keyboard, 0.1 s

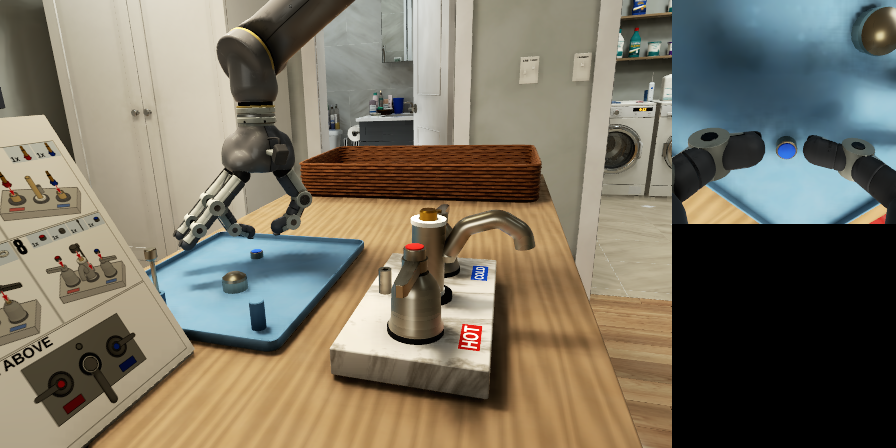R -130 224 734, -3 100 -3, -90 -4 -44, 27, tips 0 -26 158, 30 125 157, 0 24 160, -30 125 157. Base. Camera 1117, -1 28 96, 100 5 0

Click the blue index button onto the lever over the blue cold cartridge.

> a6 f5 w8 x1
